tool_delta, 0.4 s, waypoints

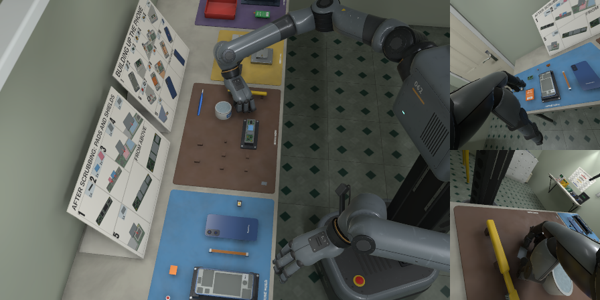R 58 1252 1076, -1 100 1, 51 1 -86, 10, tips 17 27 108, 25 64 109, 6 44 75, -13 40 67. L 174 1008 405, 0 100 0, 96 0 28, 96, tips 17 13 122, 29 -106 123, 6 -107 125, -18 -107 121. Camera 2074, 0 82 58, 100 1 0

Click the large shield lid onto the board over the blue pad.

R500499502500500499490t500503498i500496498m500500496r500500496 L501500500
